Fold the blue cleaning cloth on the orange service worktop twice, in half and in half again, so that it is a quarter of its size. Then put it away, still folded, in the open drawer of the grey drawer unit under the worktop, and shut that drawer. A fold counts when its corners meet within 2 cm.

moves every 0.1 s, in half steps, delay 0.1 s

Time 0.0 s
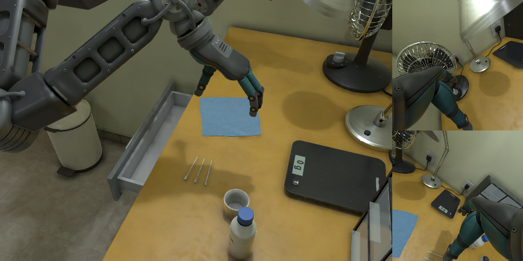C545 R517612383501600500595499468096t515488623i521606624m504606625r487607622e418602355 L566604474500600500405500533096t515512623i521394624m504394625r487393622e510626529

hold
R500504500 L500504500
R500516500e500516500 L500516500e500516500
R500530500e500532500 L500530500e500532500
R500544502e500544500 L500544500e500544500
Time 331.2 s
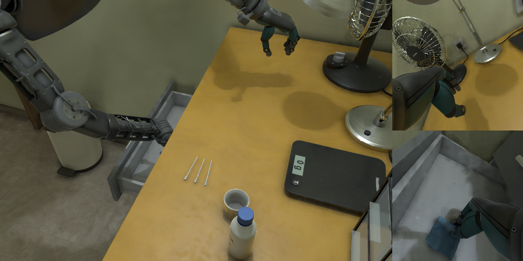C545 R477765471485597481561524575000t514537626i522550626m504552626r488547621e413658421 L559637461514599507401514498037t515480624i521427626m504427626r488427622e507618544

R501504502502500499500
R504508507
R507510514
R510512517498500501500
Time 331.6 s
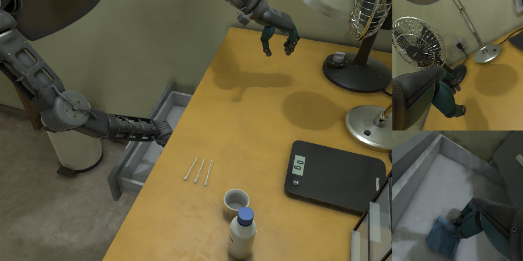C545 R478767471485597482561523575000t514537626i522550626m504552626r488547621e413658422 L559637461514599507401514498037t515480624i521427626m504427626r488427622e507618544

R511512515493500504500
R509508512488500509500
R508506510482500514500
R506504508480500516500
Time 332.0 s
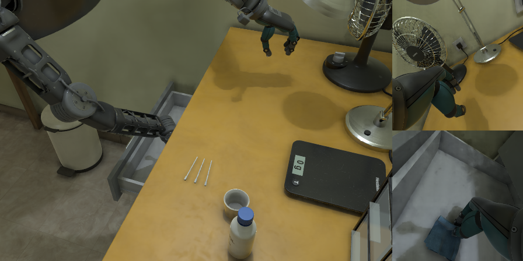C545 R480769474480595476560531574000t514537626i522550626m504552626r488547621e416657431 L559637461514599507401514498037t515480624i521427626m504427626r488427622e507618544

R504502507485500513500
R503500503489500510500
R500500500493500504500
R500500500
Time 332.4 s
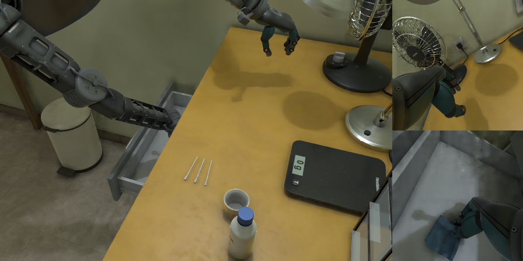C545 R480769475472590467557543570000t514537626i522550626m504552626r488547621e422654443 L559637461514599507401514498037t515480624i521427626m504427626r488427622e507618544

hold
hold
Rt502518494r500501500
Rt502511496i499498499m500500498r499506501
Rt501498498i500511501m500510499r499514501
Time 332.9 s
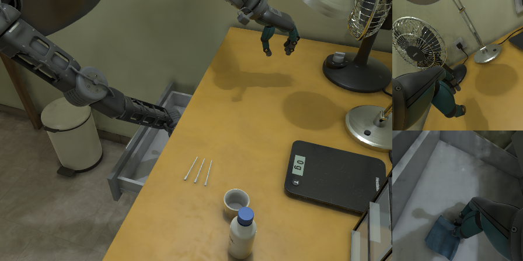C545 R480769475473590466557544570000t514537626i522550626m504552626r488547621e422654444 L559637461514599507401514498037t515480624i521427626m504427626r488427622e507618544

Rt501489498i499518500m500513499r500517501
Rt501487499i501519499m500513500r500518500
Rt500489500i500518500m500512501r501511499
Rt500495500i500516500m499512502r500504499
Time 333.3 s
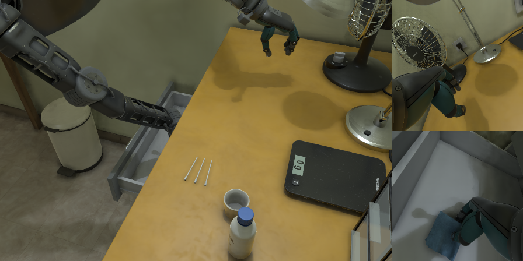C545 R480768475473590466557544570020t515527624i521561624m504562623r487566622e422654444 L559637461514599507401514498037t515480624i521427626m504427626r488427622e507618544

Rt500499500i500515501m499512502r500504500
Ri500515502m499512503
Rm499512503r500502500
Ri500514503m500513504
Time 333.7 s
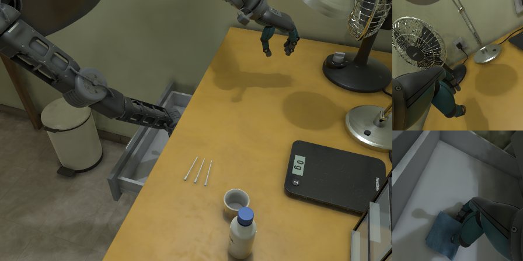C545 R480768475473590466557543570027t515524624i521566623m504566623r488570621e422654443 L559637461514599507401514498037t515480624i521427626m504427626r488427622e507618544

R501502504i500514503
R504500507i500515503m500514504
R505494512502500499500i500515503m499513504
R507488516505500497500m499512504r500499500
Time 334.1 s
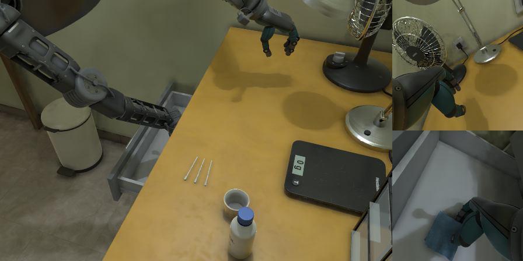C545 R481767475473590466557543570030t515524624i521569624m504569624r488570621e422654443 L559637461514599507401514498037t515480624i521427626m504427626r488427622e507618544

R503480513508500494500i500511502
R498472510512500491500m500504501
R491466502518500486500i500494500m500494498
R486464497523500483500i500489499m500491498
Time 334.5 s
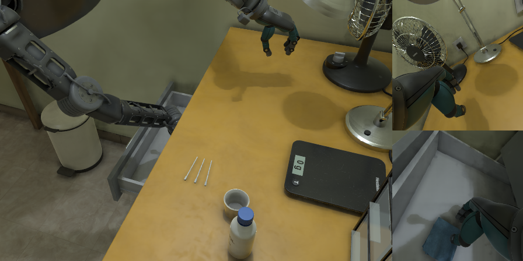C545 R482763478478594473559535573042t515524624i521582627m504580628r488570621e420655434 L559637461514599507401514498037t515480624i521427626m504427626r488427622e507618544

R481468493523500481500i500489499m500491498
R479474493523500483500
R481484492517500488500
R487490493512500491500
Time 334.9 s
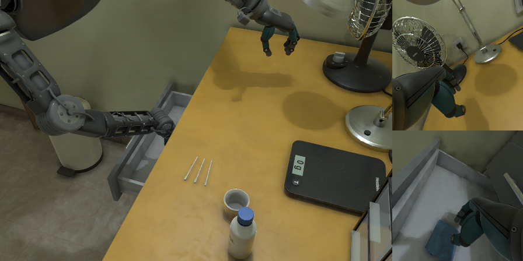C545 R478757477491599488562515577031t515524624i521570626m504570625r488570621e411657417 L559637461514599507401514498037t515480624i521427626m504427626r488427622e507618544

R495494497507500496500
hold
hold
hold
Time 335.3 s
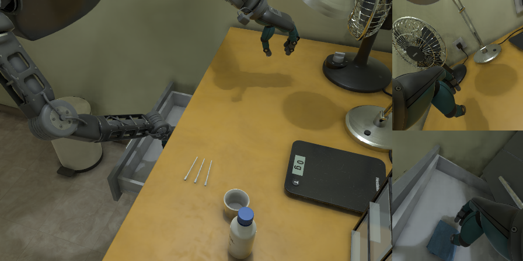C545 R477756477493599492563510577030t515524624i521570626m504570625r488570621e407657413 L559637461514599507401514498037t515480624i521427626m504427626r488427622e507618544

hold
R496494499500506498500
R493486496503512497500
R485476492505520495500
R482466490505526495500
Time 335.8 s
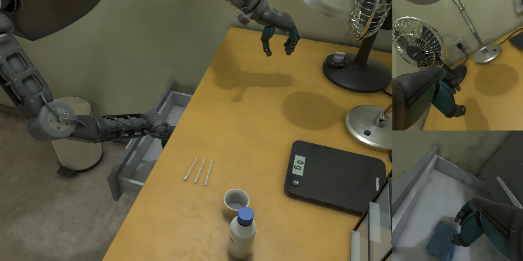C545 R477754476494600493566509575030t515524624i521570626m504570625r488570621e405658411 L559637461514599507401514498037t515480624i521427626m504427626r488427622e507618544

R478460489506532493500
R478458489506536491500
R474462488506538491500
R473466485504538493500
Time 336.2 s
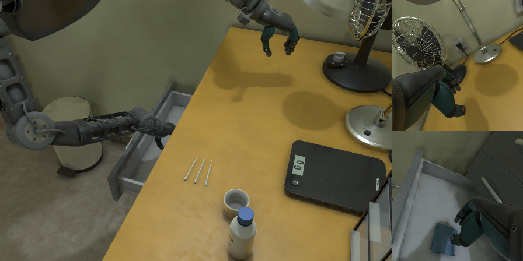C545 R472745474499600499583501556030t515524624i521570626m504570625r488570621e386663407 L559637461514599507401514498037t515480624i521427626m504427626r488427622e507618544

R469470484501536494500
R467472482501536494500
R465476483501538494500
R465478483501538494500
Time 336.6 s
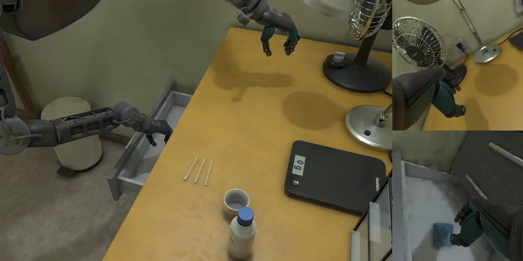C545 R467740471503600501594497535030t515524624i521570626m504570625r488570621e374665409 L559637461514599507401514498037t515480624i521427626m504427626r488427622e507618544

R462476485500536492500
R456478486500534492500
R439484490500532492500
R419490493500528490500
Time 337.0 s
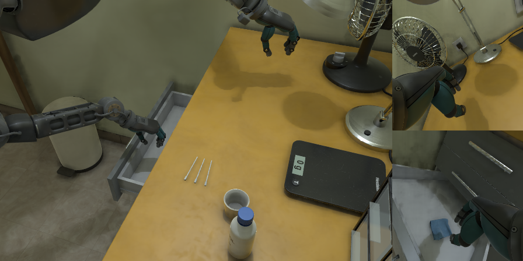C545 R459735467508600501599492509030t515524624i521570626m504569625r488570621e357666415 L559637461514599507401514498037t515480624i521427626m504427626r488427622e507618544

R399496501499524487500e392472532
R386502504497522487500e390462532
R382504505497522487500e393454534
R384506505497520485500e404448533
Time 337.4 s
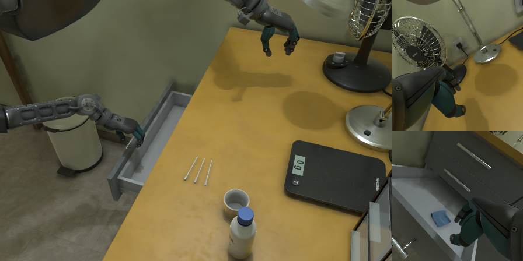C545 R440733466516599498598484491030t515524624i521570626m504569625r488570621e335661421 L559637461514599507401514498037t515480624i521427626m504427626r488427622e507618544

R396516506497518485500e426454528
R413534504496514483500
R439558504494508480500
R464578506495504478500
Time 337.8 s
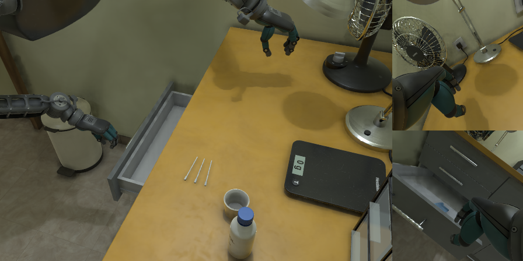C545 R417738467528596493593471478030t515524624i521570626m504569625r488569621e319652428 L559637461514599507401514498037t515480624i521427626m504427626r488427622e507618543

R491578502497502479500
R513564497498500483500
R536540486498500491500
R554520480499500496500
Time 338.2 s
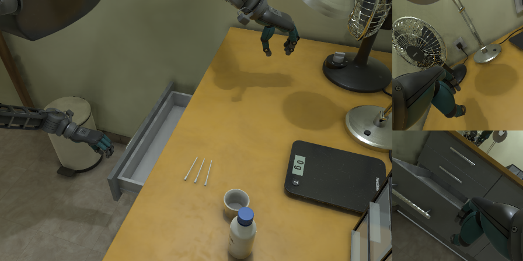C545 R416752467540591491589459478030t515524624i521570626m504569625r488569621e326657430 L559637461514599507401514498037t515480624i521427626m504427626r488427622e507618543

R570506475499500498500
R578502473499500498500
R592500468
R608500462499500496500m500505501r500501501
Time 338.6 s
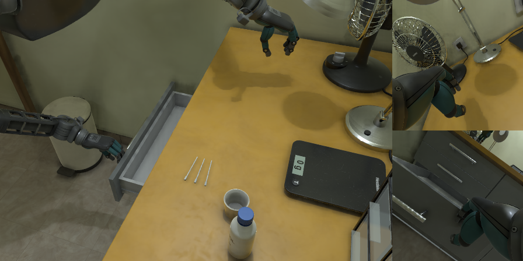C545 R427754463542590490588457479028t515524624i521570626m504565624r488569621e333661430 L558637461514599507401514498037t515480624i521427626m504427626r488427622e507618543

R612498459499500496500m500506501
R610498460r500502501
R605498463499500496500m500507501
R603498463r500500499
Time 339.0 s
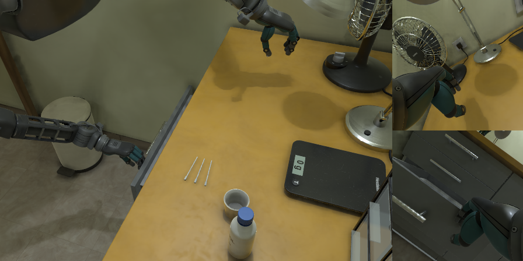C545 R448754456544589489586454479029t515524624i521570626m504566624r488570622e344666430 L559637461514599507401514498037t515480624i521427626m504427626r488427622e507618543

R603498463499500496500m500507502
R605498463499500496500
R600496466499500496500m500508502
R592496468
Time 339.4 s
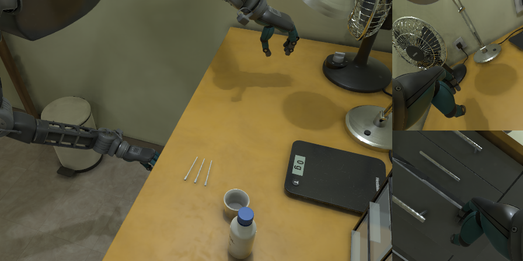C545 R468755449547587488585452479029t515524624i521570626m504567625r488570621e358670430 L559637461514599507401514498037t515480624i521427626m504427626r488427622e507618543

R576496473500500498500m500507501
R561498477
R547500482m500505501
R538500486
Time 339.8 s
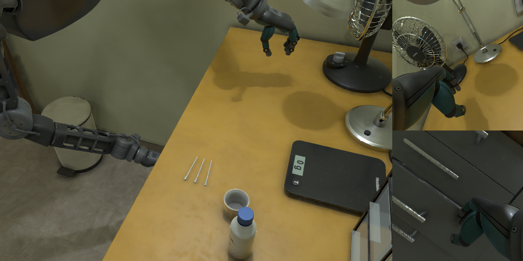C545 R485754443549587488584450479031t515524624i521570626m504571626r488570621e373671430 L559637461514599507401514498037t515480624i521427626m504427626r488427622e507618543

R529500490
R520500492m499502501
R511500496
Rm499501500
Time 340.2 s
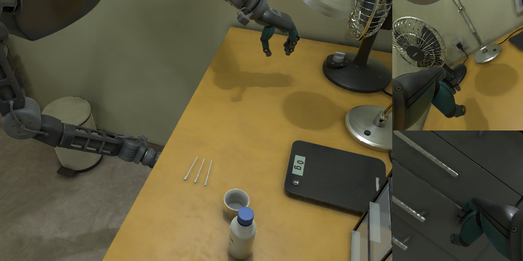C545 R490754442549587488584450479031t515524624i521570626m504572626r488570621e376671430 L559637461514599507401514498037t515480624i521427626m504427626r488427622e507618544

R500500500m500499500
Rm500497499
Rm500497499
hold
